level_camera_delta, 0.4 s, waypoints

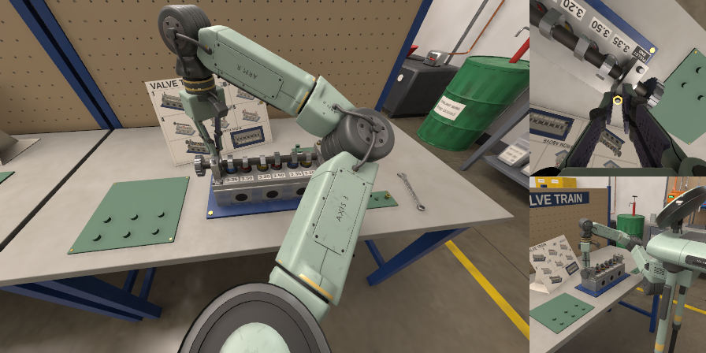R -138 283 406, 0 100 0, -75 0 -67, 12. Base. Head -7 45. Camera 460, 0 70 71, 100 0 0

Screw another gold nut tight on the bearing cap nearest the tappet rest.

R499500499500581500497 B500500500 E500500
